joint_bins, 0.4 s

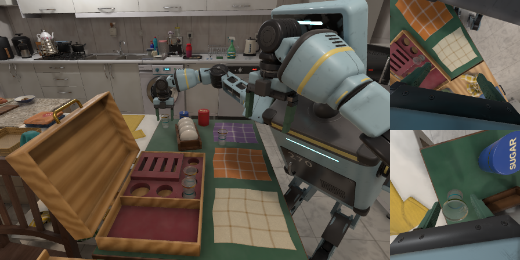R joints 62 109 -48 66 113 -80 -87, 288 -781 859, 0 0 -100, -76 65 0, 72. L joints 154 -2 -65 81 -61 115 -84, 361 -57 1137, 0 0 -100, 0 100 0, 110. Torso joints 288. Base. Camera 827 260 1386, -52 -72 -46, -81 59 -1

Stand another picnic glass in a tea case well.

128 128 128 128 128 128 128 148 128 128 128 128 128 128 128 255 128 128 128 128
